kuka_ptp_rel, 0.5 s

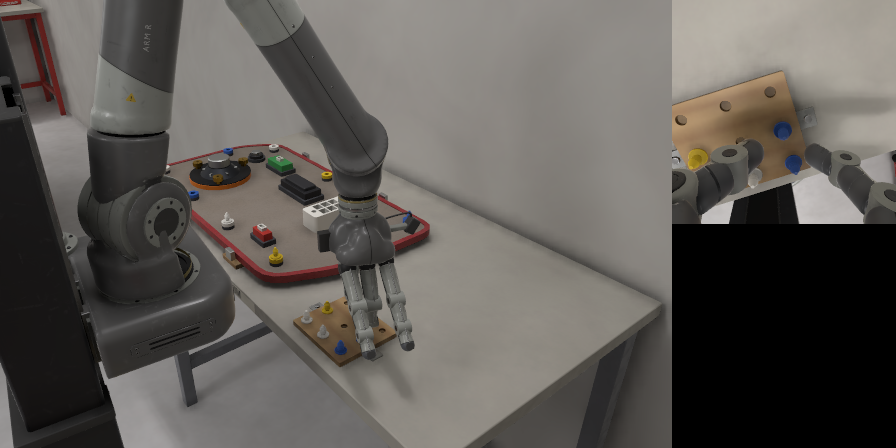R joints -25 9 -43 143 -7 35 75, 357 -115 933, -2 -9 -100, -23 -97 9, 34, tips 0 -30 176, 30 123 159, 0 28 178, -30 125 157. Torso joints 763. Base. Camera -52 -757 1516, 43 76 -48, 86 -50 -2

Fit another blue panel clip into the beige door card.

PTP_REL {A1 1.24, A2 1.29, A3 0.59, A4 -0.02, A5 2.05, A6 -1.20, A7 -1.75}
GRIP(32.6)
SET_thumb({thumb_x 0.0, thumb_y 2.7, thumb_z 0.3})
SET_middle({middle_x 0.0, middle_y -2.0, middle_z 0.0})
